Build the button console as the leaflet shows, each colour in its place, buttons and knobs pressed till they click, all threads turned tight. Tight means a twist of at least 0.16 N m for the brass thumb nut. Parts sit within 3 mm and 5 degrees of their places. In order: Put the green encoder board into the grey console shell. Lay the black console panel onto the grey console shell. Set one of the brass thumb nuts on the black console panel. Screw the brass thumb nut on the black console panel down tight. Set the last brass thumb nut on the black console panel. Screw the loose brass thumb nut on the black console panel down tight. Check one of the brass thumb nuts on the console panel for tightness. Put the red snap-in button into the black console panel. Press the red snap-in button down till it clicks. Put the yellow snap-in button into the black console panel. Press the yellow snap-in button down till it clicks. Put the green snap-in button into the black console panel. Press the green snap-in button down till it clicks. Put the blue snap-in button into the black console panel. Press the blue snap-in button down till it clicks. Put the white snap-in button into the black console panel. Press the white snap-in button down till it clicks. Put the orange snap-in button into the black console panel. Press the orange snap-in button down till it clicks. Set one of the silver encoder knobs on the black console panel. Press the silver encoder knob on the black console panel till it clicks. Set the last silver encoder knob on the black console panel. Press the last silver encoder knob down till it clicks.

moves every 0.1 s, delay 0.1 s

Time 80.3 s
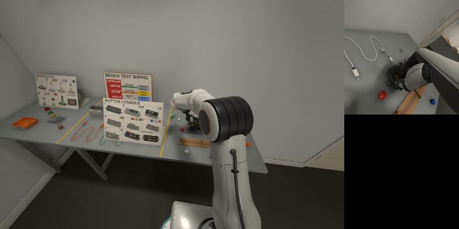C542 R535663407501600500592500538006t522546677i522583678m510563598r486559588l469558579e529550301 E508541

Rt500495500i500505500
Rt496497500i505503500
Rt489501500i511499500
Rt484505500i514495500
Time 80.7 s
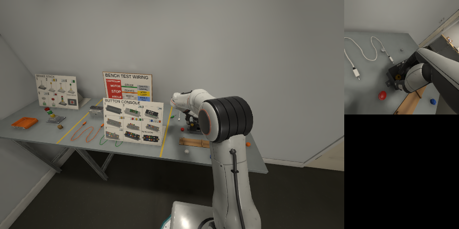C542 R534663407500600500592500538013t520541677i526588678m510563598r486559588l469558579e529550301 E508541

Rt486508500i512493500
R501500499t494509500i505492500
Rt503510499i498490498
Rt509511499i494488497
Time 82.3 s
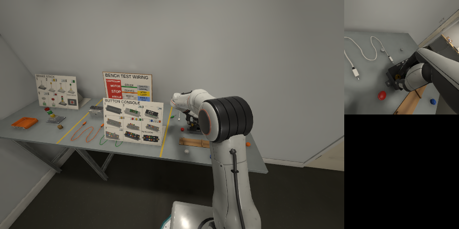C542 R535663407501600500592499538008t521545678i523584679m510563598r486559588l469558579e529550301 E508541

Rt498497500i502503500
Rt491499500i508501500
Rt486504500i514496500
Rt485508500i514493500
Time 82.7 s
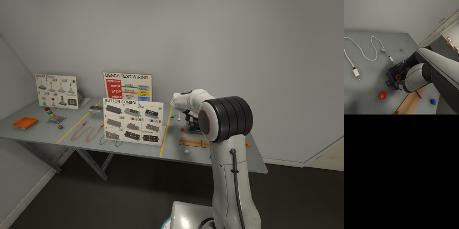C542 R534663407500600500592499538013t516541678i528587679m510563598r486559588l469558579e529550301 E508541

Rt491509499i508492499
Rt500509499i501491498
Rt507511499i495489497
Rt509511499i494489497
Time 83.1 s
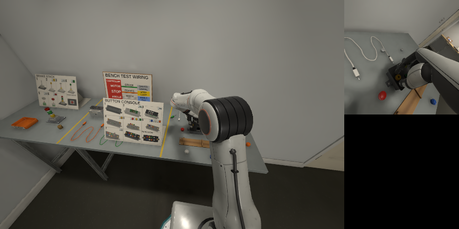C542 R535663407501600500592499538000t507552677i539579678m510563598r486559588l469558579e529550301 E508541

Rt509505500i495492498
Ri495492497
Rt510505499i495492497
Rt511505498i494492496
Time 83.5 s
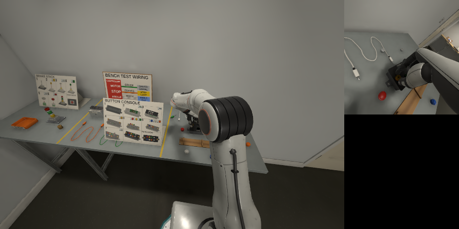C542 R535663407501600500592499538000t509552678i535579679m510563598r486559588l469558579e529550301 E508541

Rt512506498i494492496
Rt512507497i493491496
Rt511508497i494491496
Rt510510497i495490496
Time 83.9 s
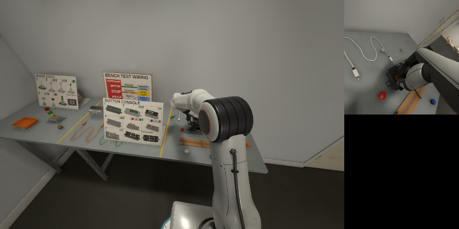C542 R535663407501600500592499538005t516547677i527583679m510563598r486559588l469558579e529550301 E508541

Rt509511497
Rt503498500i498502500
Rt502495500i500505500
Rt500495500i501504500
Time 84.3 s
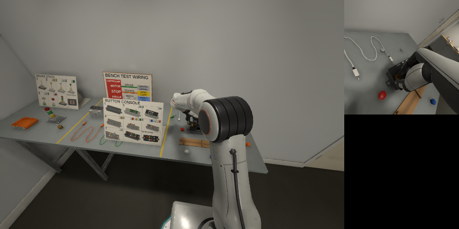C542 R535663407501600500592499538009t522544677i522585678m510563598r486559588l469558579e529550301 E508541

Rt494497500i506502500
Rt487502500i511498500
Rt484507500i514494500
Rt488509500i511492500
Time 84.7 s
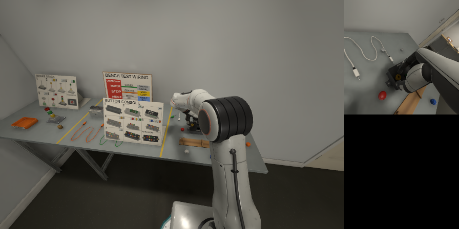C542 R535663407500600500592499538012t513542678i531586678m510563598r486559588l469558579e529550301 E508541

Rt497509499i504492499
Rt505510499i497490498
Rt509511499i494489497
Rt509506500i495491498
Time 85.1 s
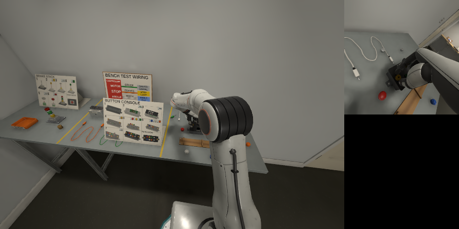C542 R535663407501600500592499538000t508553677i538578678m510563598r486559588l469558579e529550301 E508541

hold
Rt509504499i495492497
Rt510505498i494492496
Rt511505498i493492496
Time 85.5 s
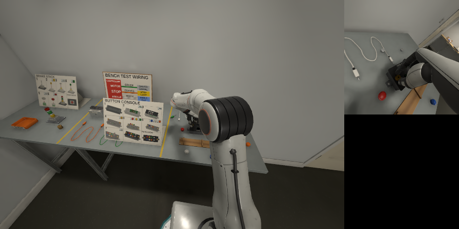C542 R535663407501600500592499538000t510551677i535580679m510563598r486559588l469558579e529550301 E508541

Rt511507498i493492496
Rt511508497i493491496
Rt511509497i495490496
Ri497489496
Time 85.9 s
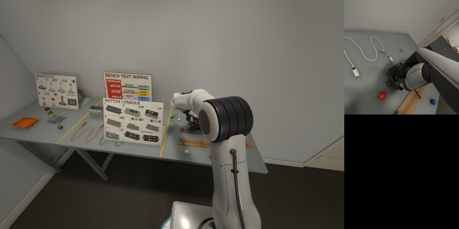C542 R535663407501600500592499538005t518547677i525583679m510563598r486559588l469558579e529550301 E508541

Rt503498500i498501500
Rt502496500i499504500
Rt501495500i500505500
Rt497497500i503503500
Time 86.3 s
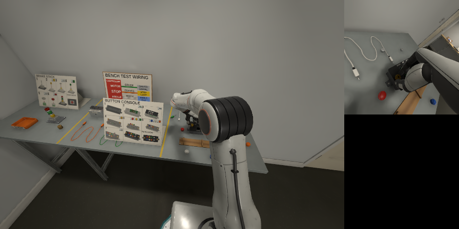C542 R535663407500600500592500538010t522543677i522586678m510563598r486559588l469558579e529550301 E508541

Rt490500500i510500500
Rt485505500i514496500
Rt486508500i514493500
Rt493508500i507492500
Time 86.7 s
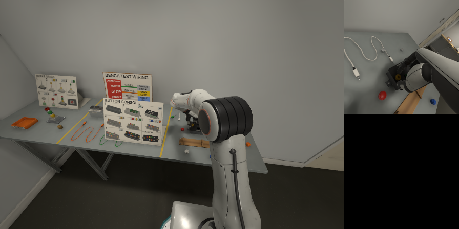C542 R535663407500600500592499538009t510544678i535585678m510563598r486559588l469558579e529550301 E508541

Rt501510499i499491498
Rt507511499i494489497
Rt509510499i494489497
Rt509505500i495492498
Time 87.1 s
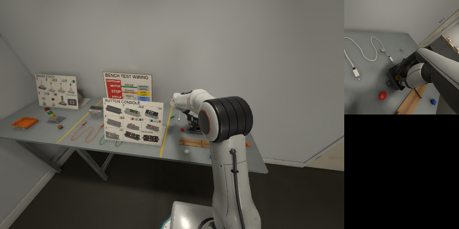C542 R535663407500600500592499538000t508553677i537578678m510563598r486559588l469558579e529550301 E508541

Rt509505499
Rt510504499i495493497
Rt511505498i494493496
Rt511506498i493492496
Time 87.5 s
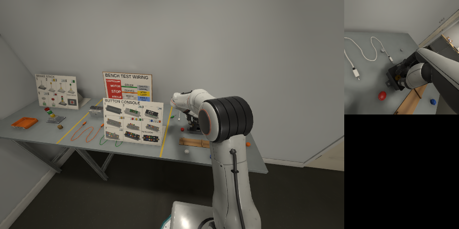C542 R535663407501600500592499538000t511550677i534580679m510563598r486559588l469558579e529550301 E508541

Rt512507497i494491496
Rt512508497i495490496
Ri496490496
Rt509511497
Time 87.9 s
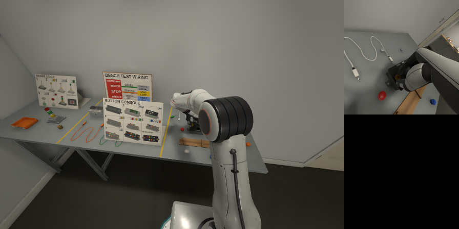C542 R535663407501600500592499538005t518546677i526583678m510563598r486559588l469558579e529550301 E508541

Rt504497500i498503500
Rt502494500i499505500
Rt500495500i501505500
Rt493498500i507502500
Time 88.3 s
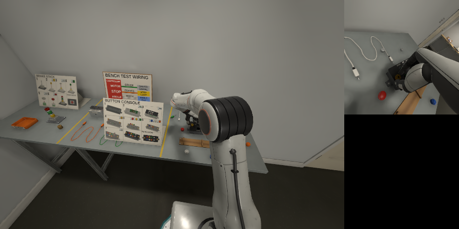C542 R535663407501600500592499538011t522542677i523586678m510563598r486559588l469558579e529550301 E508541

Rt487503500i513498500
Rt484507500i514493500
Rt489508500i509492500
Rt498509500i502491499
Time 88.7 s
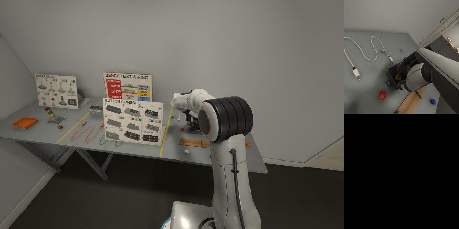C542 R535663407500600500592499538007t507545677i538583678m510563598r486559588l469558579e529550301 E508541

Rt506511500i496490498
Rt509511499i494489497
Rt509506500i495491498
Rt509505499i495492497
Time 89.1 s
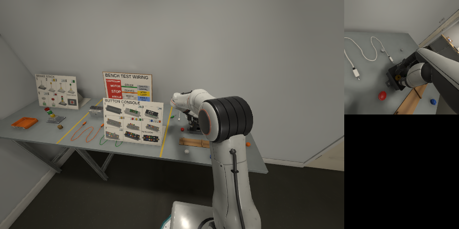C542 R535663407500600500592499538000t508553677i537578679m510563598r486559588l469558579e529550301 E508541

Rt510505499i495493497
Rt510505498i494493496
Rt512505498i494493496
Rt513506498i494492496
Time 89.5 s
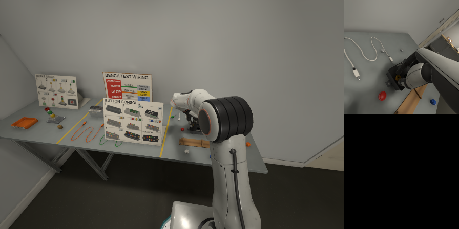C542 R535663407501600500592499539000t511551677i532580678m510563598r486559588l469558579e529550301 E508541

Rt513507498i494492497
Rt512508498i495491497
hold
Rt504494501i497506501
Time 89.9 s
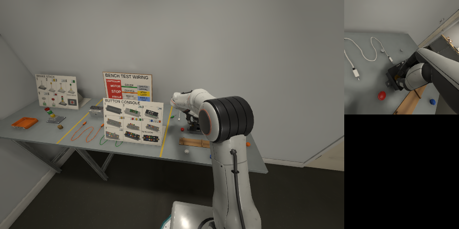C542 R535662407500600501592499539000t520552676i525577677m510563598r486559588l469558579e529550301 E508541

Rt502489501i498512502
Rt501488501i498513502
Rt496494500i503511502
Rt489500500i510508503
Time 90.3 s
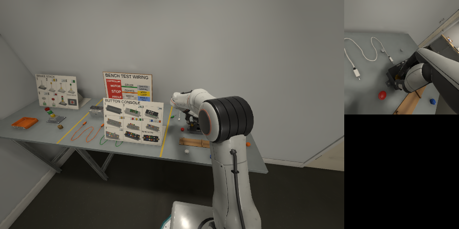C542 R534662407500600501592499538008t522542677i524578675m510563598r486559588l469558579e529550301 E508541

Rt485506500i514504503
Rt486508500i512496501
R501499499t494509500i505492499
Rt503510499i498490498
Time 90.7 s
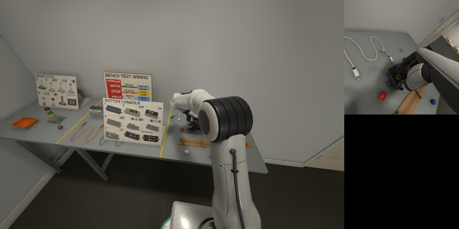C542 R535663407501600500592500538004t505547677i539582678m510563598r486559588l469558579e529550301 E508541

Rt509511499i495489497
Rt510506500i494491498
hold
Rt509504499i495492497
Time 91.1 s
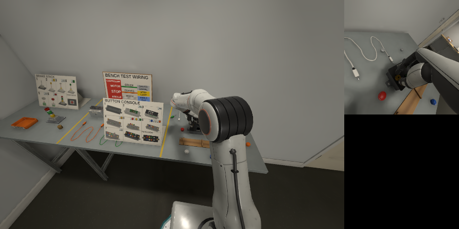C542 R535663407501600500592499538000t509553677i536579679m510563598r486559588l469558579e529550301 E508541

Rt510505499i495492496
Rt512504498i494492496
Rt513505498i494492496
Rt514505498i494492496
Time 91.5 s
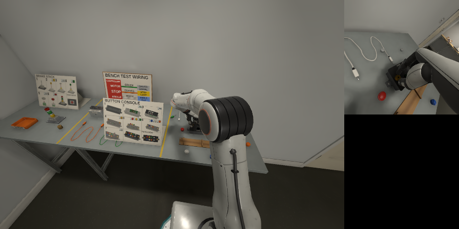C542 R535663407501600500592499538000t511551676i532581678m510563598r486559588l469558579e529550301 E508541

Rt513506499i494491497
Rt513507499i495491497
Rt510506498
Rt508501500i499497499
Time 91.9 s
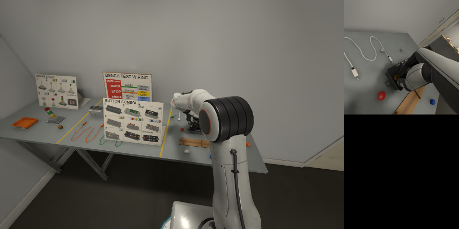C542 R535663407501600500592499538000t515550676i523581678m510563598r486559588l469558579e529550301 E508541

Rt508493501i500505500
Rt508490502i500508501
hold
hold
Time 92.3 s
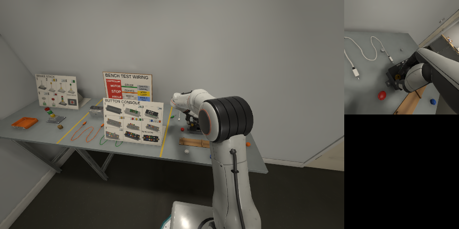C542 R535663407501600500592500538012t522542677i523587678m510563598r486559588l469558579e529550301 E508541

Rt500499500
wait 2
Rt499502499i499502499m499498505r500500503l500499502
Rm499498506r500498505
Rt499502500i499501500m499498505r500498505l500500502
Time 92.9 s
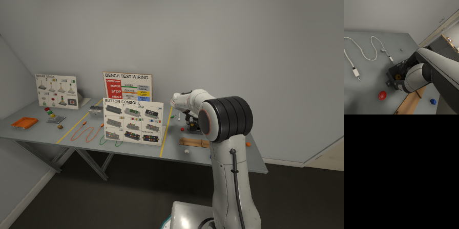C542 R535663407500600500592499538013t522542677i522589678m509562601r486559590l469557580e529550301 E508541

Rt499496500i499506500m500500503r500499502l500500502
R500498499r500500501
R500495499
R501492499l501499501
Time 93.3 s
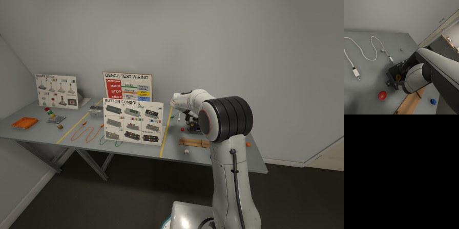C542 R534663407500600500592499538018t521539677i522594678m509562605r486557593l469557583e529550301 E508541

R512489497500499500500
R526486494l501499501
R538487492500498500500
R545491491500497500500l500499501
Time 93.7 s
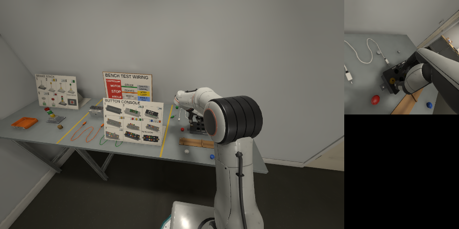C542 R542658406501600500592499540019t521538677i522595678m509562605r486557594l470556584e531548298 E508541

R547495490500497500500
R548496490501497499500
R549497490501497499500
R549498489500497499500
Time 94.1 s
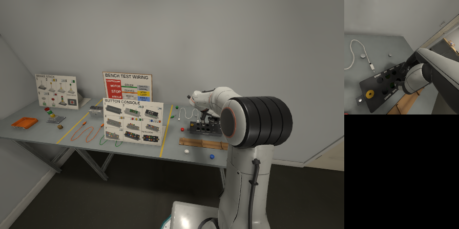C542 R562657402500600500590499544019t521538677i522595678m509562605r486557594l469555585e538544292 E508541

R549500489500497499500
R548501490501497499500
R548502490501497499500
R548504490500497499500
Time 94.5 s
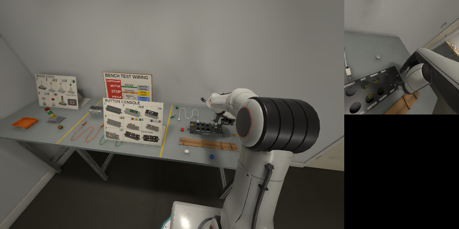C542 R584657399500600500587499549019t521538677i522595678m509562605r486557594l469555585e545542288 E508541

R547507490500497499500
R547510490500497499500
R541513491501498499500
R536516492501498499500
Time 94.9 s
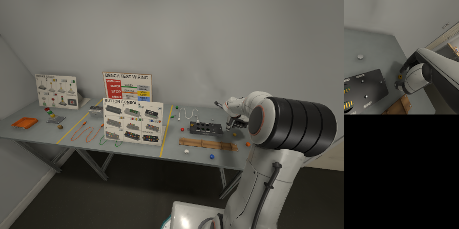C542 R604661395501600500585500553019t521538677i522595678m509562605r486557594l469555585e552542288 E508541

R524518495
R514518497
R505512498
R501504499
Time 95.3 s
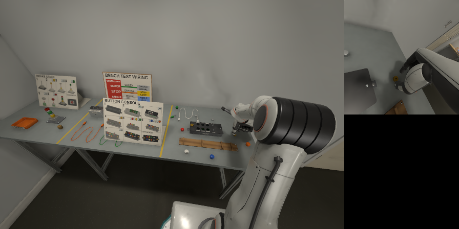C542 R614669394501600500584499555019t521538677i522595678m509562605r486557594l469555585e557545291 E508541

hold
hold
hold
hold
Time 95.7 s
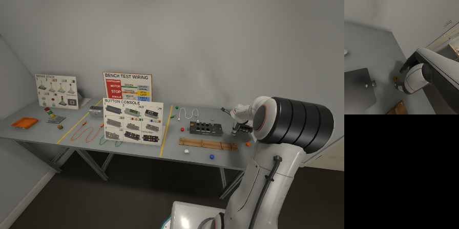C542 R614669394501600501584499554019t521538677i522595678m509562605r486557594l469555585e557545292 E508541

hold
R499500499
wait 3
R500506499500499500500
R500513500
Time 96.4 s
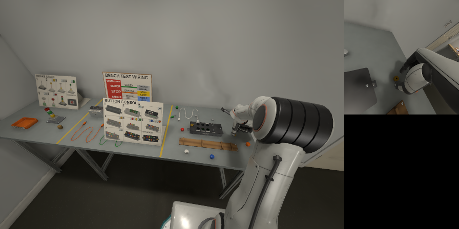C542 R614670394501600501584499554019t521538677i522595678m509562605r486557594l469555585e557545292 E508541

R500515500
R499511500
R499505499
hold
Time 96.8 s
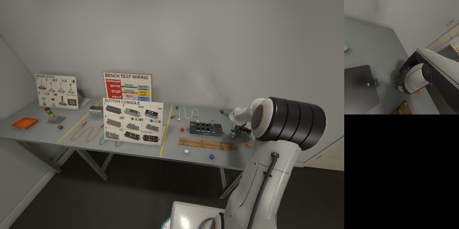C542 R613675394501600501583499555019t521538677i522595678m509562605r486557594l469555585e558547295 E508541

hold
R500501498t501504500i500496500
R500498498500501500500
Rt500505500i500496500
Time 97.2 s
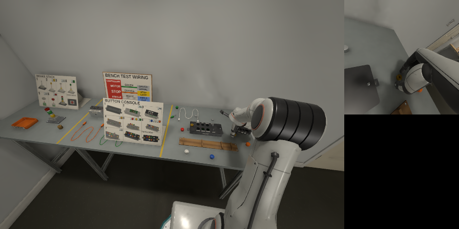C542 R613675394501600501583499555018t521539677i522594678m509562605r486557594l469555585e559547295 E508541

Rt500504500i500496500
Rt500504500i500496500
Rt500504500i500496500
Rt500504500i500496500
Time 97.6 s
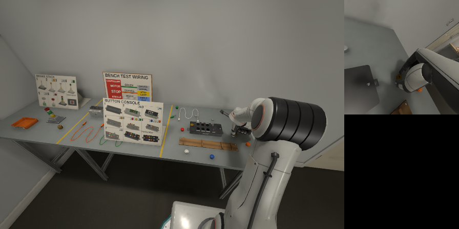C542 R613675394501600500584499555009t522545677i522589678m509562605r486557594l469555585e558547295 E508541

Rt500499500i499500500
Rt500503499i500497499m500500499r500500499l501501499
Rt500507498i501493498m500500496r500500496l501501497
R499497500500499500500t501510497i502491497m500499495l501501496
